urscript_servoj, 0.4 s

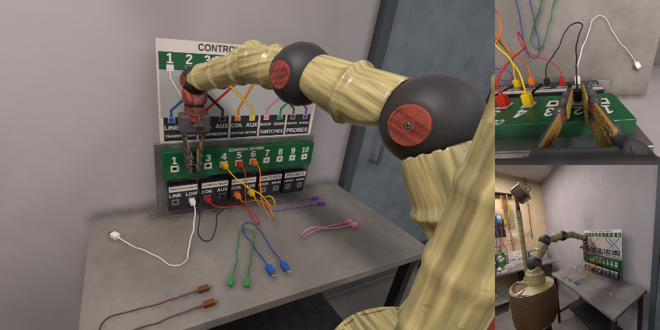R joints -21 35 37 33 0 73 14, 758 276 218, 3 0 -100, -12 99 0, 18. Torso joints 266. Base. Camera -115 371 612, 87 -28 -40, -27 -96 8
servoj([-0.3635, 0.6140, 0.6527, 0.5685, -0.0057, 1.2732, 0.2442])
rq_move(220)
set_torso([0.266])
set_base([0.000, 0.000, 0.0000])

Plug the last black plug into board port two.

servoj([-0.3582, 0.6431, 0.6315, 0.5428, -0.0052, 1.2598, 0.2387])
rq_move(255)
set_base([0.000, 0.000, -0.0001])
